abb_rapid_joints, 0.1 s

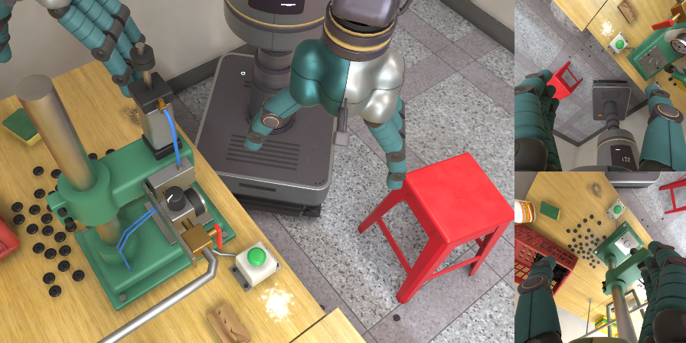R joints 3 28 -1 98 -24 55 -80, 680 -297 1163, 0 0 -100, -1 100 0, 202, tips 0 -119 232, 37 116 235, 0 116 235, -37 116 235. L joints -20 43 -21 90 -7 51 99, 740 153 1105, 0 0 -100, 1 -100 0, 202, tips 0 120 232, 37 -117 234, 0 -117 234, -37 -117 234. Torso joints 221. Camera 1201 93 1727, -54 -6 -84, -16 99 3
T_ROB_R: MoveAbsJ [3.3,28.1,-0.5,98.0,-24.3,54.9,-79.7], vmax, fine, tool0;
T_ROB_R: g_MoveTo 201.7;
T_ROB_R: Set_thumb [0.0,-119.0,232.1];
T_ROB_R: Set_index [36.8,116.3,234.7];
T_ROB_R: Set_middle [0.0,116.3,234.7];
T_ROB_R: Set_ring [-36.8,116.3,234.7];
T_ROB_L: MoveAbsJ [-20.2,43.1,-21.2,89.9,-7.5,50.7,99.4], vmax, fine, tool0;
T_ROB_L: g_MoveTo 201.7;
T_ROB_L: Set_thumb [0.0,119.6,231.8];
T_ROB_L: Set_index [36.8,-116.9,234.5];
T_ROB_L: Set_middle [0.0,-116.9,234.5];
T_ROB_L: Set_ring [-36.8,-116.9,234.5];
Set_torso [221.1];

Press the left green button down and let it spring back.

T_ROB_R: MoveAbsJ [2.6,26.4,-0.8,104.1,-25.5,51.9,-78.1], vmax, fine, tool0;
T_ROB_L: MoveAbsJ [-19.0,44.9,-21.1,89.0,-6.8,49.1,99.4], vmax, fine, tool0;
